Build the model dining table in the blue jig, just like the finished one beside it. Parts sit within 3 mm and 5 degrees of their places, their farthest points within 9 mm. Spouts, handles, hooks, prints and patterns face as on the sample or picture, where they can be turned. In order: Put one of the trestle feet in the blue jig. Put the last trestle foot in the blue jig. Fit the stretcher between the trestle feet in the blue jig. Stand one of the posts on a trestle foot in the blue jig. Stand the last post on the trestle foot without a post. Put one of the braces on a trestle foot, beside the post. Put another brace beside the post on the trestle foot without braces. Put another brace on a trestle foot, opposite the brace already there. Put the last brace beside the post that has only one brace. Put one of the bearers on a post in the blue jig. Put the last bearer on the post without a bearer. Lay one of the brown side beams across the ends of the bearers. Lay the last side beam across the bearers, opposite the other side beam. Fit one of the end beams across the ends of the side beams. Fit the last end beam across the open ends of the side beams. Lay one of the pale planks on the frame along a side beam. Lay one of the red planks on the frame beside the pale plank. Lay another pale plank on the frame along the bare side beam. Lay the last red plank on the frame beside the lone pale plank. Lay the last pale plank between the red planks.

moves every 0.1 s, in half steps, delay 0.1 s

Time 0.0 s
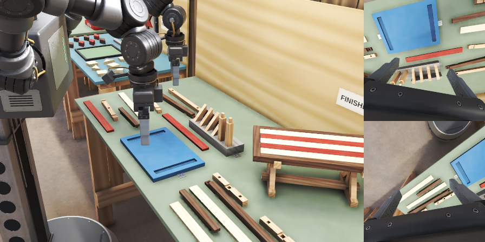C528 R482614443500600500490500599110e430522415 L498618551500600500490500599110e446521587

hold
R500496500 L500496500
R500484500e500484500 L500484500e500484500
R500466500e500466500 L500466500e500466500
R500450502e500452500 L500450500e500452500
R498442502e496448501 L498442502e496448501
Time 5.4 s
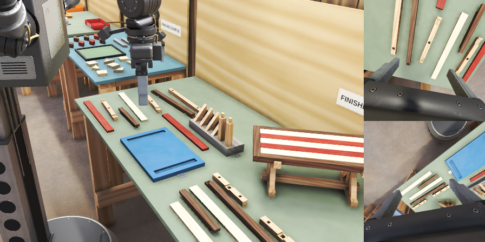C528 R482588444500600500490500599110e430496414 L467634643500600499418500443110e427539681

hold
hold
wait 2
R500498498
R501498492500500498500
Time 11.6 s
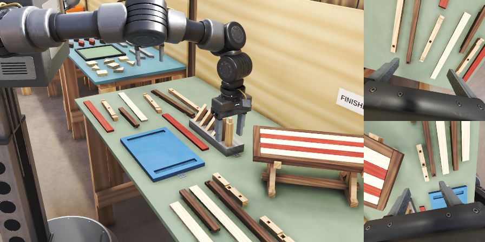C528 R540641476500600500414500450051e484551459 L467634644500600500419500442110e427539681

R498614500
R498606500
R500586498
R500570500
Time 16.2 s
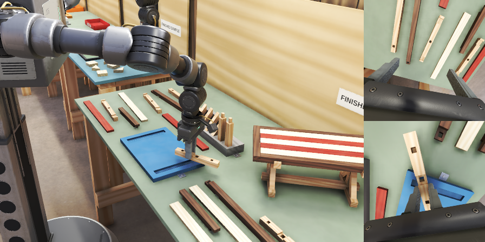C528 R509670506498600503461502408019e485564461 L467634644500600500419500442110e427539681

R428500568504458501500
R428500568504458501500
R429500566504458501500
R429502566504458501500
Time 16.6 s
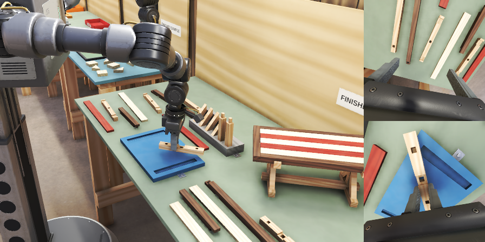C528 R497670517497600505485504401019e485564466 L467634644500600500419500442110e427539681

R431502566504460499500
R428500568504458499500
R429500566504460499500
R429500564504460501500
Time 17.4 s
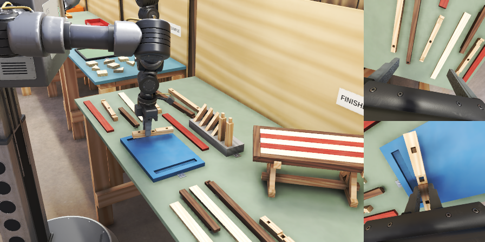C528 R469670544494600508542510410019e484566490 L467634644500600500419500442110e427539681

R475508524502484500500e492508529
R488510512e495512513
R495510503
hold
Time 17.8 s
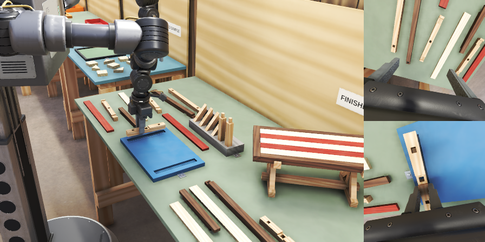C528 R464671548493599508550510414019e483567494 L467634644500600500419500442110e427538681

hold
hold
R500506498
R501514496500498498500
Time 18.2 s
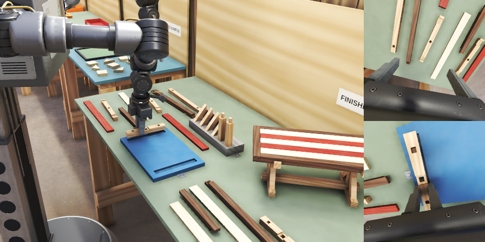C528 R464672549493599508550511414019e483568494 L467634644500600500419500442110e427539681

R501516496
R500512498
R500508500
R500506500
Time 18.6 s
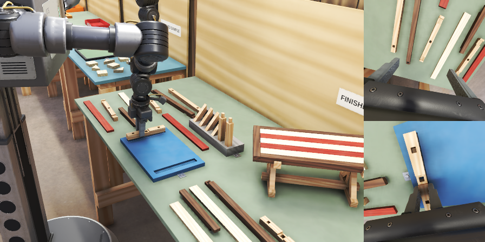C528 R464675548494599508551510414019e483570494 L467634644500600500419500442110e427539681

R502504500
R502502500
R502502500500500498500
R500504500503500496500
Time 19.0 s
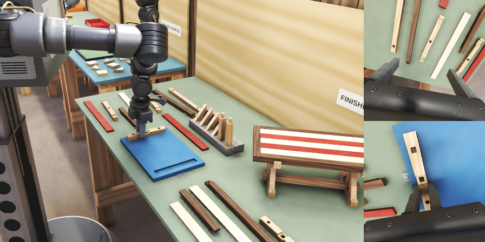C528 R465676548494599508551510414019e483570494 L467634644500600500419500442110e427539681

R500502498501500496500
R500502498498500498500
R500500498493500497500
R500502500487500493500
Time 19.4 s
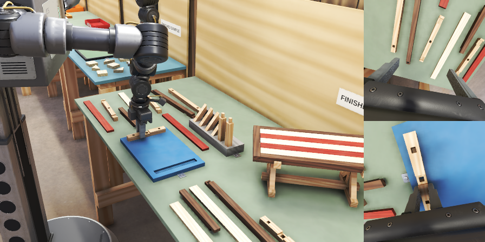C528 R465676548496600509551509414019e483571495 L467634644500600500419500442110e427539681

R500504500487500492500
R500508500491500494500e491512525
R500508500494500497500e494522509
R498506500e499520496
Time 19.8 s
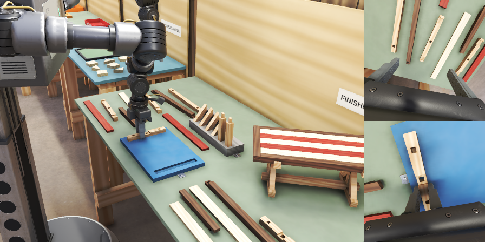C528 R465677548500600501551500414019e481572501 L467634644500600500419500442110e427539681

hold
hold
R500500500500500500500
hold
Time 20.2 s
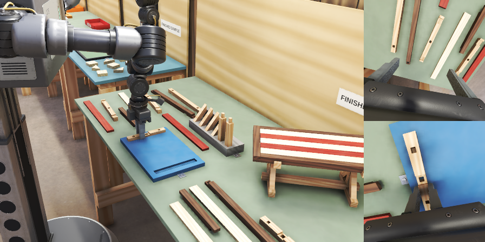C528 R465678548501600500551500414019e481574501 L467634644500600500419500442110e427539681

hold
R500500500500500500510
R500500500500500500509
hold
hold
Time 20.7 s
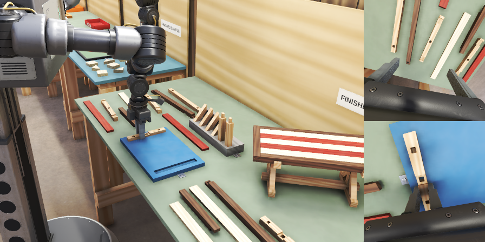C528 R465678548501600500551500414023e481574501 L467634644500600500419500442110e427539681

hold
hold
R500492500
R500480500
R500464500
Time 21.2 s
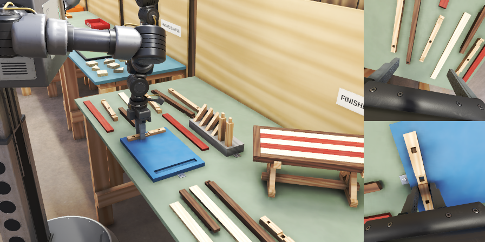C528 R465677548501600500551500414028e481573501 L467634644500600500419500442110e427539681

R498456498
R498462498
R500476500
R500488500
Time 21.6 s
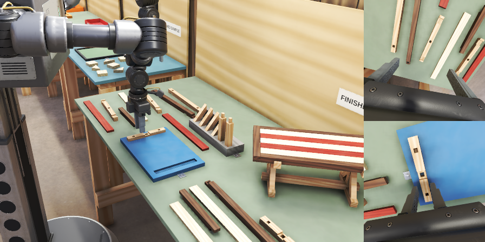C528 R464670548501600500551500414028e482568500 L467634644500600500419500442110e427539681

hold
hold
hold
B500500497
B500500489
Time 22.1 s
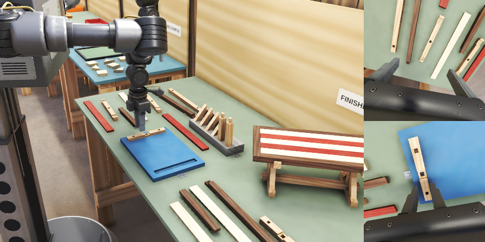C528 R465669548501600500551500414028e482567500 L467634644500600500419500442110e427539681

B500500476
R501500496 B500500463
L503498494 B500500451
B500500440
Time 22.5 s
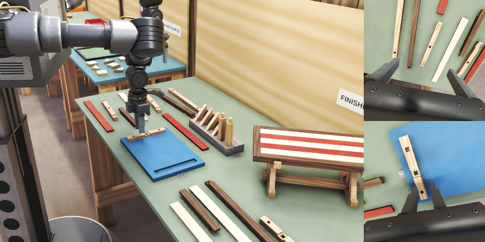C528 R465669543501600500546499411028e479567493 L473634638500600499415500447110e435539678

B500500432
R500500498 L500500498 B500500427
B500500421
L500500498 B500500418
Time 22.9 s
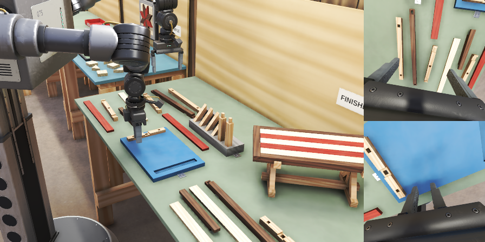C528 R465669524501600500529500404028e470567473 L490634616500600500407500463110e460539662

R498500498 B500500418
B500500421
B500500424
B500500431
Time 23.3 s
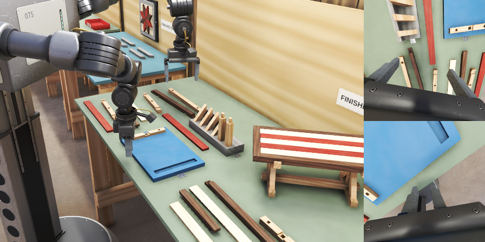C528 R459669502501600500506500400028e452567451 L505634585500600500401500486110e487539637

B500500437
B500500448
R500500502 L500500502 B500500459
L499500504 B500500471
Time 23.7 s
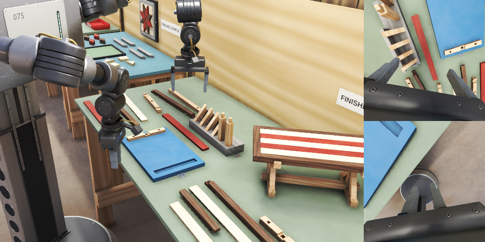C528 R451669485501600500488500401028e435567437 L512634559500600500400500504110e503539614

B500500485
R501500504 L499500506 B503500495
B511500500
R502500500 B522500501
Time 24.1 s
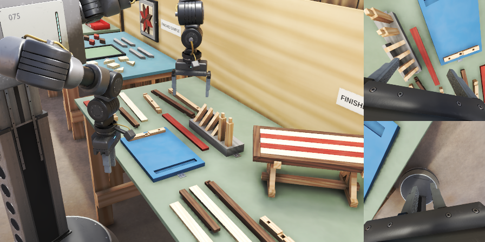C528 R449669481501600500482500402028e430567433 L513634551500600500400500510110e507539606

B535500501
B546500501
B556500500
L505502497 B561500500
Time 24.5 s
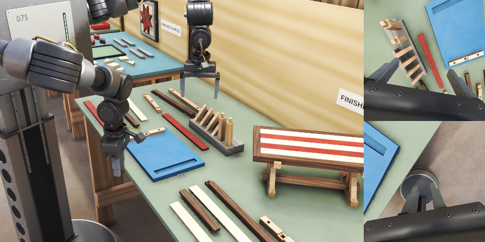C528 R459668474501600499482500402028e441567426 L523634545500600500400500509110e518539599

B566500500
B569500501
B569500500
B568500500
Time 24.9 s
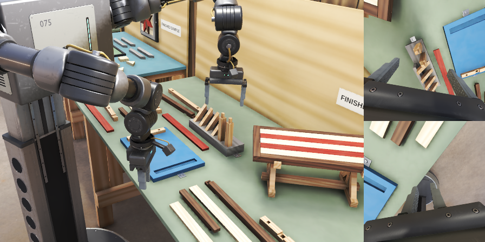C528 R481669459501600500482500402028e462567411 L545634530500600500400500509110e539539584

B563500500
B556500500
B548500500
B537500500
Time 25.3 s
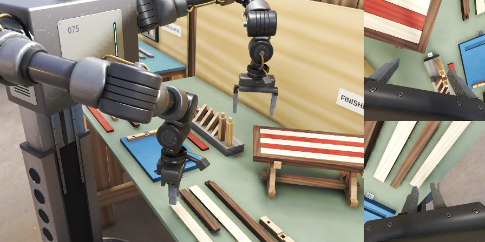C528 R503669443500600500482500402028e483567396 L567634514499600500400499509110e560539569

B525500500
B513500500
B504500503
B499500511
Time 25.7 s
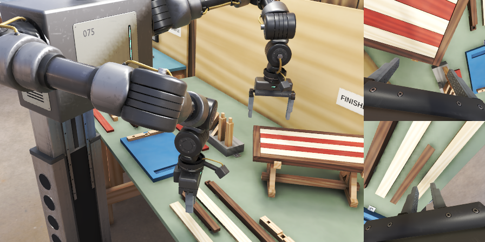C528 R512669437500600500482500402028e493567389 L577634508499600500400499509110e570539563

B499500521
R502500502 L500500502 B500500532
B500500541
L504502503 B500500549
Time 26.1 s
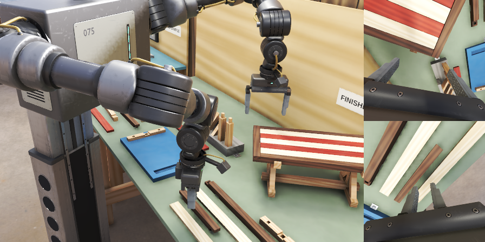C528 R515669443501600500489500401028e501567395 L574634518500600500400500503110e564539574

R500498502 B500500557
B500500565
B500500572
R500500502 L498500502 B500500577
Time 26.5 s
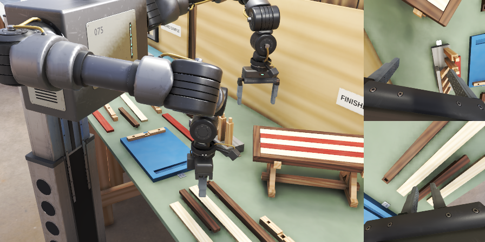C528 R521669456501600500503500400028e513567405 L569634538500600500401500489110e552539590

B500500580
B500500583
B500500586
B500500586
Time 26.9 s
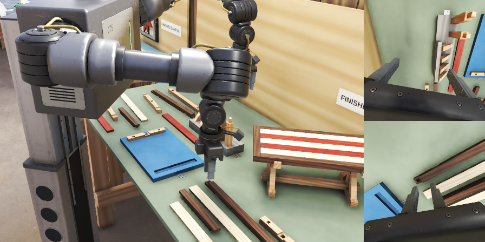C528 R527669478501600500526500403028e530567426 L555634569500600500406500466110e526539616

B500500585
L500498500 B500500584
B500500579
B500500575
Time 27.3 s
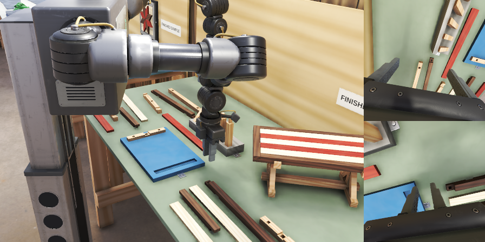C528 R528669502501600500548500413028e543567452 L533634597500600500417500444110e493539636

B500500570
B500500565
L500500498 B500500557
R500500498 B500500548
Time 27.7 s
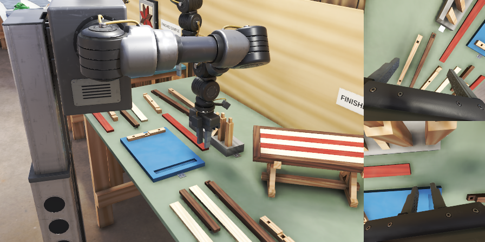C528 R523669523501600500567500425028e550567481 L507634617500600500431500427110e457539647

L503500496 B500500539
B500500529
B500500519
B500500509
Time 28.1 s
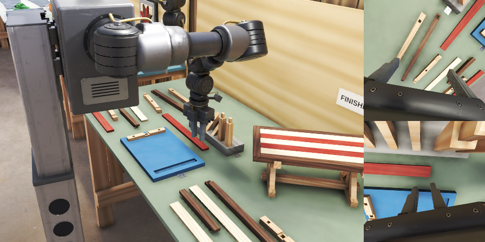C528 R519669533501600500574500433028e550567492 L493634624500600500439500421110e443539648

R503500496 L502498498
hold
hold
hold
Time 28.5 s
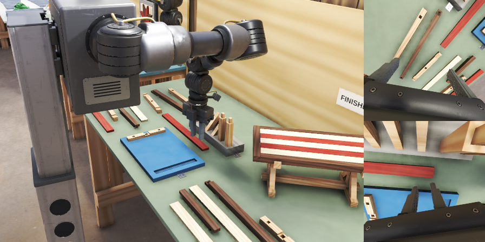C528 R519669533501600500575500433028e550567492 L492634625500600500440500420110e442539648

hold
R503496493500504500505
R508492481500510500500
R517484463500518500500
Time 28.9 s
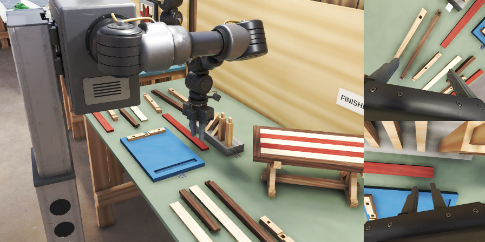C528 R519669533501600500574500433028e551567491 L492634625500600500440500420110e443539648

R524476448500526500500
R533468431500534500500
R537464420500540500500
R540464416500540500500
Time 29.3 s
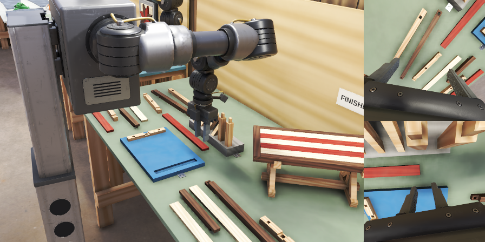C528 R524664523501600500562500422033e556564482 L493634625500600500440500420110e443539648

R538464416500540502500
R540462416500542502500e530462406
R540462416500542500500
R540462416500542500500
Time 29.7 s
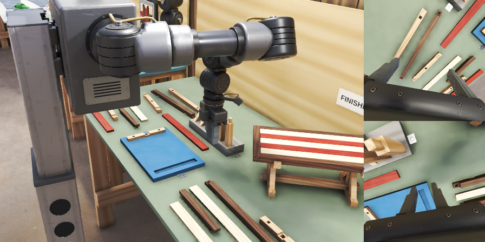C528 R532657507500600501538500408033e563558464 L493634625500600500440500420110e443539648

R538464416498542500500
R540462416498542502500
R538462418500542502500
R538460416500542500500
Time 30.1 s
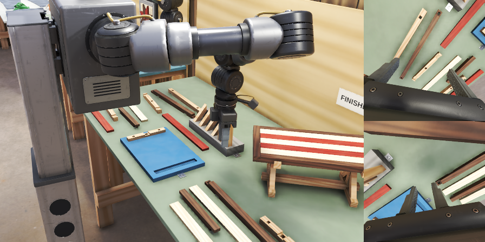C528 R540649488500600500507500400033e566550438 L493634625500600500440500420110e443539648

R538462416500542500500e488466392
R538464416498540500500e481468395
R540468416500542500500e475474396
R540474416500542500500
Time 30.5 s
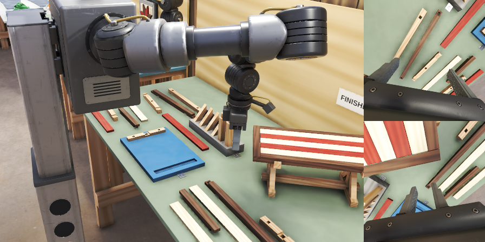C528 R548641472500600500478500402033e563545417 L492634625500600500440500420110e443539648

R540484418500542500500
R539502414498542502500
R541516414498542500500
R540542418500540500500
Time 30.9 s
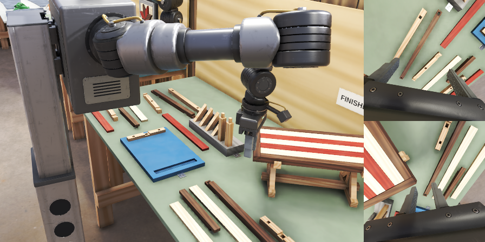C528 R556639455500600500451500413033e556546398 L492634625500600500440500420110e443539648

R539564422500540500500
R537580422500538500500
R537584423498538500500
R531582431498534500500
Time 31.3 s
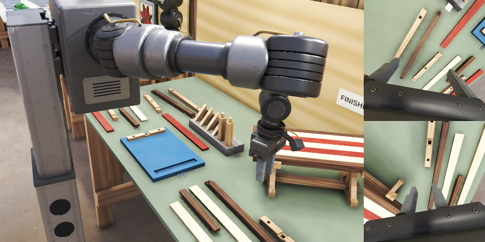C528 R563652440500600500430500429033e551556386 L492634625500600500440500420110e443539648

R528572440500530498500
R521558451500524498500
R520544461500518498500
R513530476500512500500
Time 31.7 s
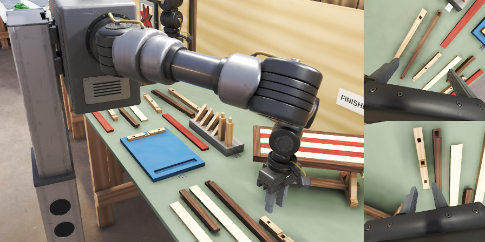C528 R568664429500600500418500442033e548561383 L493634625500600500440500420110e443539648

R507518485500508500500
R503508494
R500502498
R500500500
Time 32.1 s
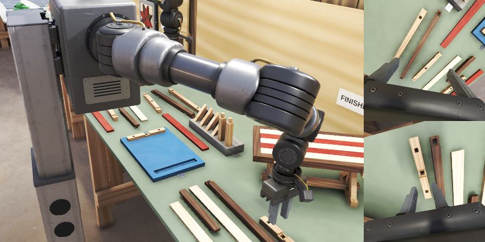C528 R570669425500600500415500448033e547563382 L493634625500600500440500420110e443539648

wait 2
R500506500
R500514500
R500528500
R500536500
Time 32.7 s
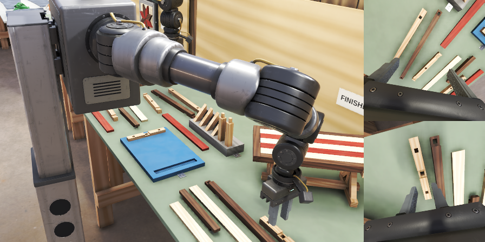C528 R570670425500600500415500448033e547564382 L492634625500600500440500420110e443539648

R500540500500502500500
R500536500
R500528500
R500516500
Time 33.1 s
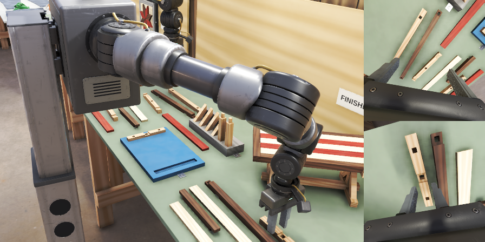C528 R570677426500600500414500448033e549568384 L493634625500600500440500420110e443539648

R500506500
R500502500
hold
R500500500500500500467
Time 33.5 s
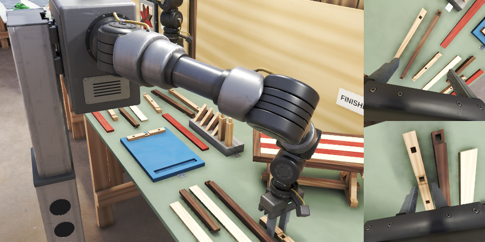C528 R570680425500600500414500448033e549569385 L492634625500600500440500420110e443539648

hold
hold
hold
hold
hold
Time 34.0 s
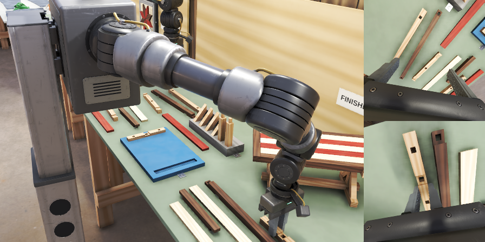C528 R570680426500600500414500448019e549569385 L493634625500600500440500420110e443539648

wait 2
R500488500
R500476500
R499460504500498498500
R500450510500494500500
R501434525500488500500
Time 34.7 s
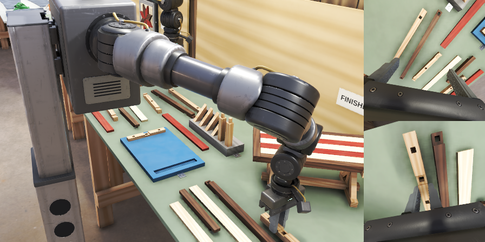C528 R570676426500600500415500448019e548567383 L493634625500600500440500420110e443539648

R503420539500484502500
R503408549502480502500
R504400554502476502500
R504398556502476502500e516446525
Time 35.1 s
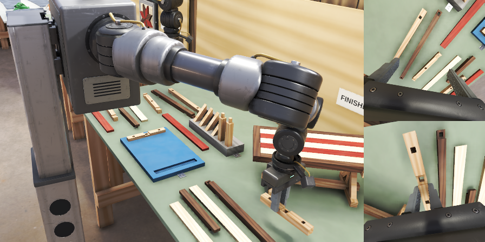C528 R570661432500600501420500440019e549561384 L493634625500600500440500420110e443539648

R502400555500476500500e517442530
R501416551500478500500e516450534
R499432547502478502500
R496460542502480502500
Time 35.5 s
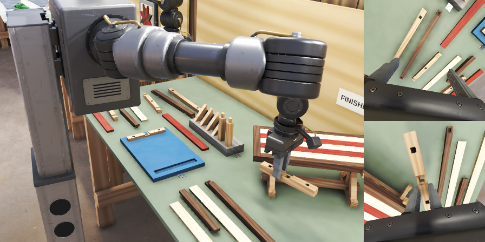C528 R571642443500600501431501428019e552550389 L493634625500600500440500420110e443539648

R490478541502480502500
R481492549502476500500
R470496560502468500500
R461498568502462500500
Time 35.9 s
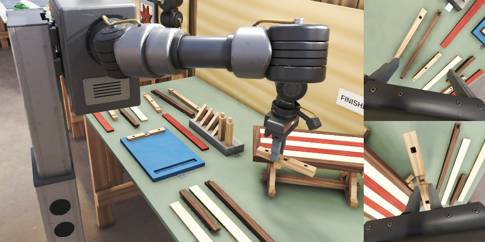C528 R569636453498600502444501417019e556547397 L493634625500600500440500420110e443539648

R454498571504460501500
R448498570504460501500e521490559
R443498567504460501500
R435496565504460501500
